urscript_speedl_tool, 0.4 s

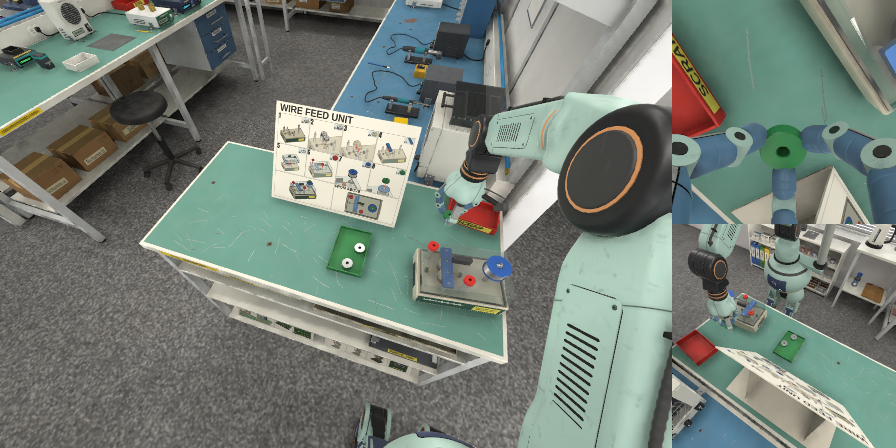R 308 585 445, 0 100 0, -98 0 -18, 26, tips 0 -22 145, 17 12 146, -17 10 146. Base. Camera 1525, 0 82 58, 100 0 0

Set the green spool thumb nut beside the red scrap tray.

speedl(in_tool([-0.128, 0.034, 0.161, -0.02, 0.00, 0.75]), a=5)
rq_move(236)
set_thumb([0.000, 0.000, 0.000])
set_index([0.000, 0.000, 0.000])
set_middle([0.003, -0.002, 0.000])
set_base([0.000, 0.000, 0.000])
